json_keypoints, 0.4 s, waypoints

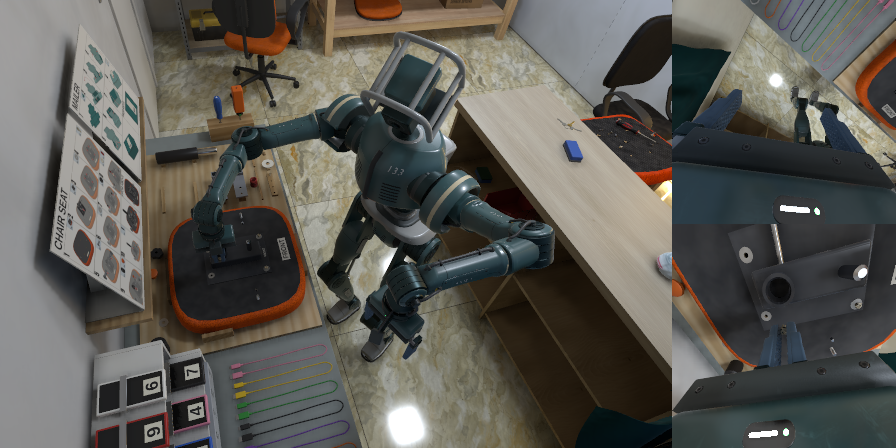R 576 -174 175, -1 0 -100, -91 42 1, 10. L 449 366 385, 0 0 -100, 0 -100 0, 110. Base. Camera 850 553 1277, -45 -43 -78, -75 66 7
{"right": {"points": [576.8, -173.5, 295.0, 589.2, -180.0, 174.9, 562.4, -167.7, 175.1]}, "left": {"points": [449.0, 366.3, 505.3, 449.0, 301.5, 385.2, 449.2, 431.5, 385.4]}, "base": [0.0, 0.0, 0.000]}

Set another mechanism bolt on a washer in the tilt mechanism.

{"right": {"points": [608.9, -186.0, 259.3, 617.6, -191.3, 139.4, 599.5, -182.9, 139.3]}, "left": {"points": [448.9, 366.3, 505.3, 448.9, 301.4, 385.2, 449.0, 431.4, 385.3]}}
